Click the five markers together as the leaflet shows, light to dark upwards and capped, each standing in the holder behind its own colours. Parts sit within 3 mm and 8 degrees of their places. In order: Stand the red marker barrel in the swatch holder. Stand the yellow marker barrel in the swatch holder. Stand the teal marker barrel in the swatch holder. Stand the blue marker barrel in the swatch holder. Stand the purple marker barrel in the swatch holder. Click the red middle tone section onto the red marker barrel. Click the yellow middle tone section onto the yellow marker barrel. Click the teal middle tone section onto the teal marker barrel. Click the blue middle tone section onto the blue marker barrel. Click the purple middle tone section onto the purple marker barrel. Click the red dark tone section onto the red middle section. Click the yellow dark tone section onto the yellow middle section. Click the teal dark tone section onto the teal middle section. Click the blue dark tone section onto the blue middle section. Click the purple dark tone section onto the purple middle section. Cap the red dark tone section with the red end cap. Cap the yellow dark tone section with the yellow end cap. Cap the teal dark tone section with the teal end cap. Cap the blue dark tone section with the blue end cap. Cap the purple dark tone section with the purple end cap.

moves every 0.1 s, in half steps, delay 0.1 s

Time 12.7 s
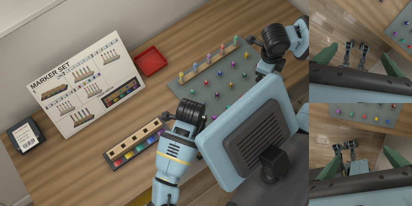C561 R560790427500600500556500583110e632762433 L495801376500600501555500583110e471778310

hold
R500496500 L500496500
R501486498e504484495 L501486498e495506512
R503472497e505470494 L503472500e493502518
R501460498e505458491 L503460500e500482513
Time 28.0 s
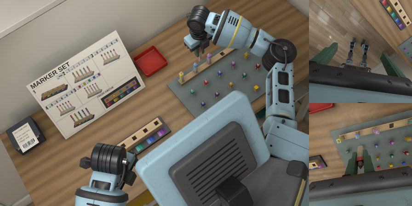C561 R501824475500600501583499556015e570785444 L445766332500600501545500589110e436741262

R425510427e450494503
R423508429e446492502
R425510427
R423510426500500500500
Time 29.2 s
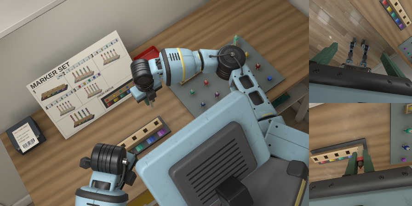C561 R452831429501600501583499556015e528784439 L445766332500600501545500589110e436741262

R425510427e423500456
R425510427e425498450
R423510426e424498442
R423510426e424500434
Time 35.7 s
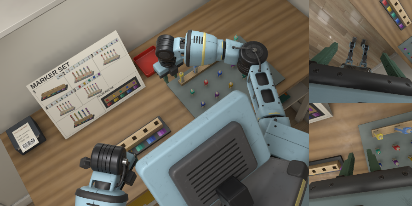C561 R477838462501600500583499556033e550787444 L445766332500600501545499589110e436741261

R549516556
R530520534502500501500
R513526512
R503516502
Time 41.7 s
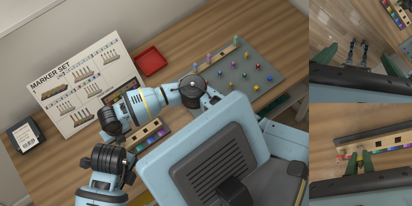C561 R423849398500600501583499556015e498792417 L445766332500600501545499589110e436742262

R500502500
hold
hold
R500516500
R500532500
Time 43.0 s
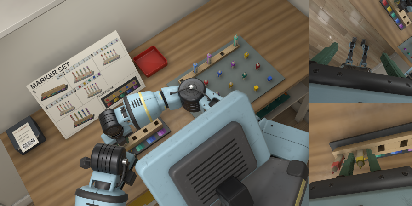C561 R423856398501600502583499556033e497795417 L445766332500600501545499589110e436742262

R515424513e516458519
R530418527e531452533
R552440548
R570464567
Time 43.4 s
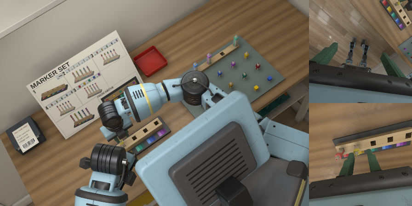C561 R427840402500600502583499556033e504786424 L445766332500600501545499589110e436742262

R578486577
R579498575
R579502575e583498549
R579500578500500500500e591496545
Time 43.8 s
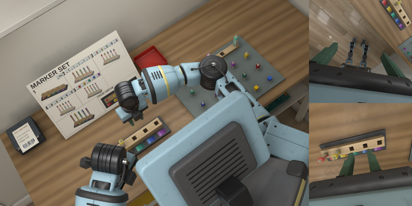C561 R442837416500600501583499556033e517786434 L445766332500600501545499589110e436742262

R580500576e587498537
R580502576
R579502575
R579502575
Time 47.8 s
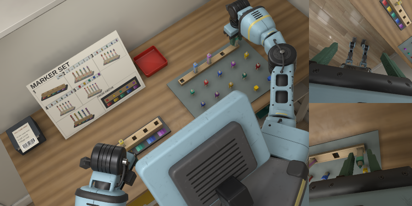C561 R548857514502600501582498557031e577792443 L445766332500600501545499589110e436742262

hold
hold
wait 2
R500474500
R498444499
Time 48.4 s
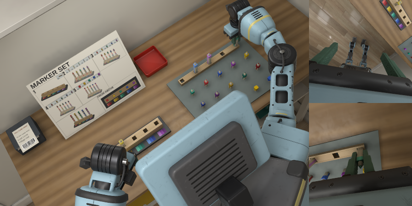C561 R548857514502600501582498557015e577792443 L445766332500600501545499589110e436742262

R495420494
R486406485
R471408469
R453420453
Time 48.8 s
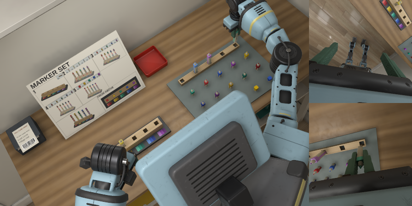C561 R545838512501600501583498556015e580788442 L445766332500600501545500589110e436742262

R439442438
R431462429
R426482425
R421494425
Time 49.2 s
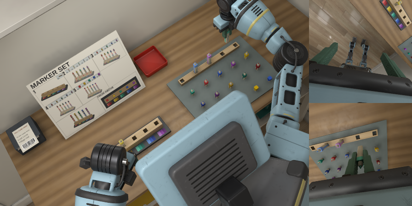C561 R533827500502600502583497556015e582787442 L445766332500600501545500589110e436742262

R421502422
R421506422e482496507
R421506422e477494508
R421504425e467496508
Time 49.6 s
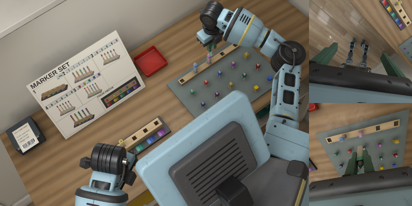C561 R514827482502600502583498556015e578786443 L445766332500600501545500589110e436741262

R421506425e458496509
R422504423
R422504423
R422506423
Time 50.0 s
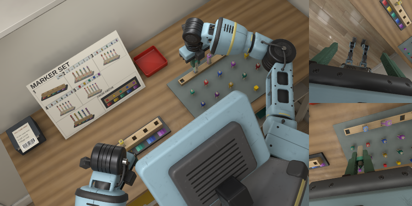C561 R499828467501600502583498556015e571786444 L445766332500600501545500589110e436742262

R422506423
R423504426
R423504426e428490497
R424504424
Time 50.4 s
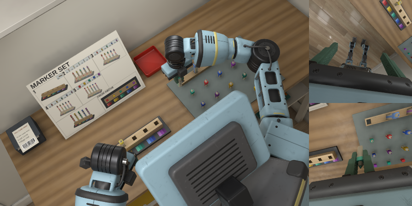C561 R481829451501600502583498556015e557786445 L445766332500600501545500589110e436742262

R422504423
R424506424
R421504425
R421506425e416492473
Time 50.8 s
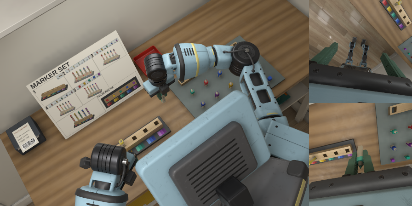C561 R462830432501600502583498556015e535785441 L445766332500600501545500589110e436742262

R424508424
R424512424
R426522428
R431532432
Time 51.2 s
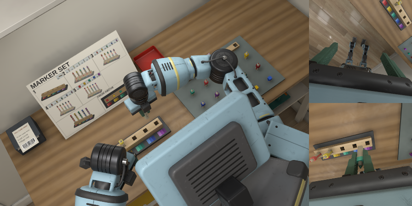C561 R445833416501600502583498556015e517785433 L445766332500600501545500589110e436742262

R445544447
R463550466e466518475
R482544484e484514488
R495534496
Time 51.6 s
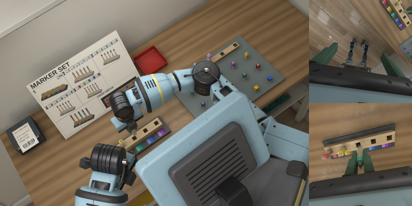C561 R435841406501600502583498556015e509788428 L445766332500600501545499589110e436742262

R500518500
R500504500
hold
R500500500498500499500
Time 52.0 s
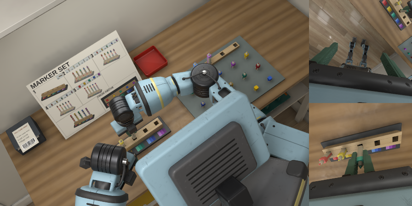C561 R434846405500600502583498556015e508790427 L445766332500600501545499589110e436742262

hold
hold
hold
R500504500
R498508499
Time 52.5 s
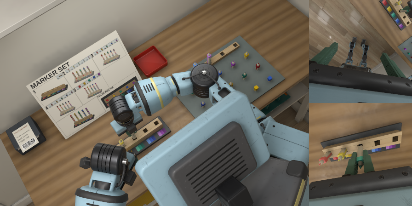C561 R434846405501600502583498556015e508790427 L445766332500600501545499589110e436742262

R498512499
R500514500
R500514500
R500512500
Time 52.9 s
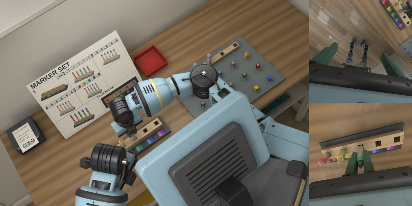C561 R434848405501600502583498556015e508791427 L445766332500600501545499589110e436742262

hold
R500502500
hold
hold
R500516500
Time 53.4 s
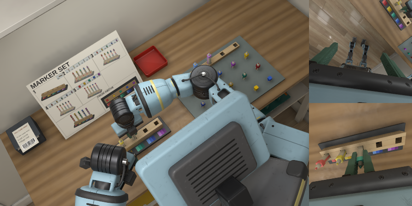C561 R434850405501600502583498556015e508792427 L445766332500600501545499589110e436742262

R500532500
R500532500
R499522502502500501518
hold
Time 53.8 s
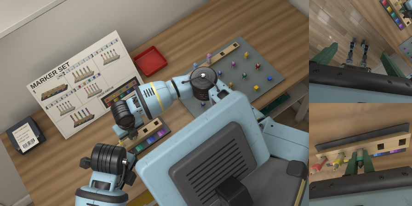C561 R434855405501600501583498556015e508795427 L445766332500600501545499589110e436742262

R501504498500500500500
hold
R500496500
R500476500
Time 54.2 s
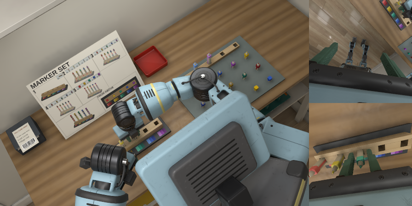C561 R434856405501600502583498556033e508795427 L445766332500600501545499589110e436742262

R503452502
R511428513e510460510
R521418525e526454519
R540436547
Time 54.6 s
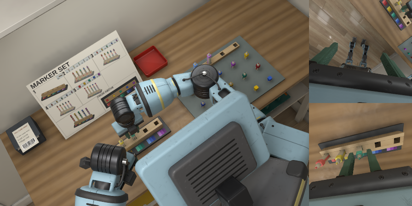C561 R435844407500600502583498556033e510788429 L445766332500600501545499589110e436742262

R557464567
R566484579
R568494580
R568500580e577498534
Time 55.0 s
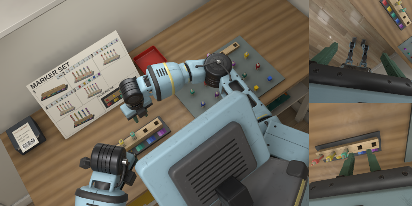C561 R446837419500600502583499556033e521787436 L445766332500600501545499589110e436742262

R569502578e576496528
R568500577e572500523
R568500580e570502519
R568502580e568502515
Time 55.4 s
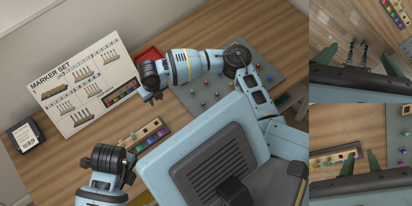C561 R461837437501600502583499556033e538786442 L445766332500600501545499589110e436742262

R568500580e566502511
R566500579500500500500e561502508
R568502580e561502505
R568502580e556504501
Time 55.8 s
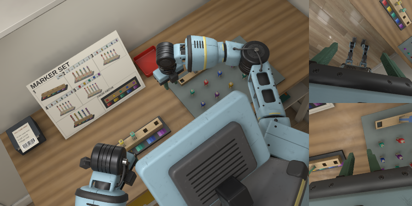C561 R478837456501600501583499556033e557787445 L445766332500600501545499589110e436742262

R568502580e546502502
R566504579e540500500
R564508575e536504499
R554508565
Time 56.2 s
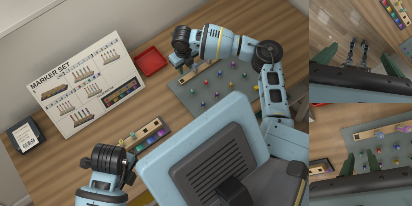C561 R492838471501600501583499556033e564788445 L445767332500600500545500589110e436742262

R545514550500500500500
R525520531
R509522512
R502516501
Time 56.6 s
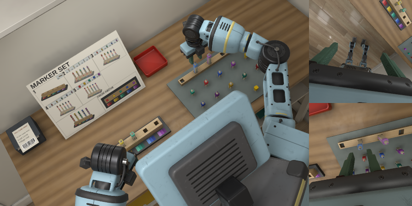C561 R502841483501600500582499557033e569789444 L445766332500600501545499589110e436742262

hold
R498500499
hold
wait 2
R497526500
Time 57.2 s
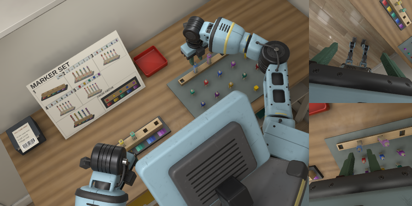C561 R502843483501600501583499556033e569789444 L445766332500600501545499589110e436742262

R493550502
R496558502
R499552502
R500540500
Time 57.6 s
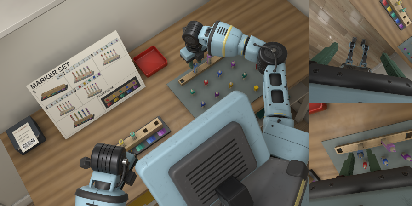C561 R501851483501600501582499557033e568791444 L445766332500600501545499589110e436742262

R500526500
R500514500
hold
hold
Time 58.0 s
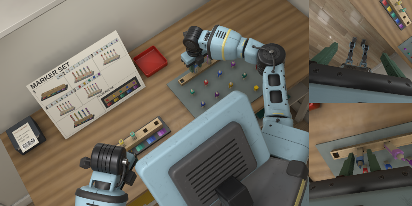C561 R501858483501600501582499557033e567793444 L445766332500600501545499589110e436742262

R500498500500500500468
hold
hold
hold
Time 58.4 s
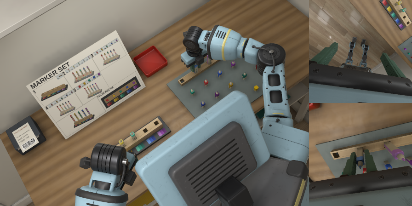C561 R501858483501600501582499557015e567793444 L445766332500600501545499589110e436742262

hold
hold
R500474500
R498444496
R485426479
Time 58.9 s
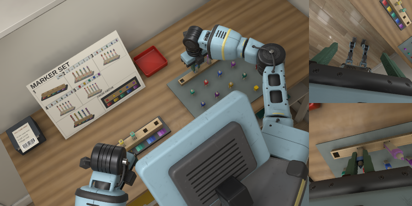C561 R501853483501600501582499557015e568792444 L445766332500600501545500589110e436742262

R469424457e489478502
R450442436e476478502
R438464419
R432484413
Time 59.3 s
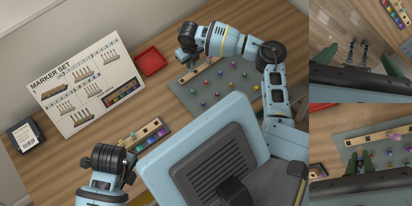C561 R492839472501600501583498556015e564788445 L445766332500600501545500589110e436742262

R431494412
R432500410
R432502410e441496496
R431504412e436494493
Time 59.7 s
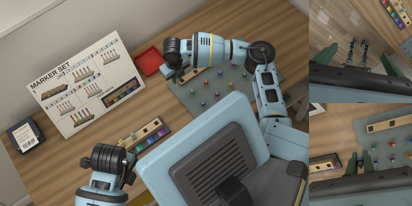C561 R479838455501600501583498556015e555788445 L445766332500600501545500589110e436742262

R432504413e436498490
R432506410e426500485
R432508413e429502482
R431506415e423502476
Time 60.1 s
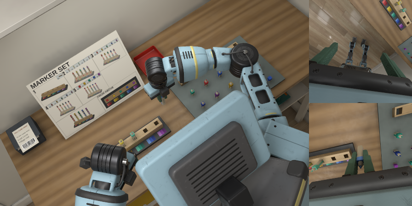C561 R464839436501600501583498556015e540787443 L445766332500600501545500589110e436742262

R433508416e424502471
R441512425
R455518440
R472522464
